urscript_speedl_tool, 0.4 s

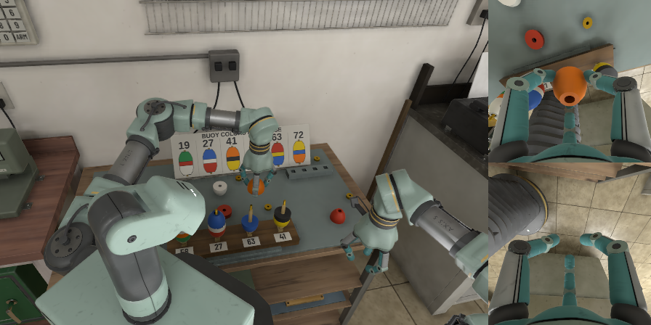R 319 659 438, 0 100 0, 98 0 -19, 37, tips 0 -27 146, 23 14 146, -23 13 146. L 60 680 712, -1 100 0, 91 1 41, 48, tips 0 32 146, 28 -16 146, -27 -16 146. Base. Camera 890, 2 63 77, 100 -3 0

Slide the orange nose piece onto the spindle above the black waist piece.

speedl(in_tool([-0.015, 0.029, 0.002, 0.01, 0.01, -0.07]), a=5) # right
rq_move(187) # right
set_thumb([0.000, 0.000, 0.000]) # right
set_index([0.000, 0.000, 0.000]) # right
set_middle([0.000, 0.000, 0.000]) # right
speedl(in_tool([-0.136, 0.122, -0.027, 0.00, 0.00, 0.00]), a=5) # left
rq_move(196) # left
set_thumb([0.000, 0.000, 0.000]) # left
set_index([0.000, 0.000, 0.000]) # left
set_middle([0.000, 0.000, 0.000]) # left
set_base([0.000, 0.000, 0.000])
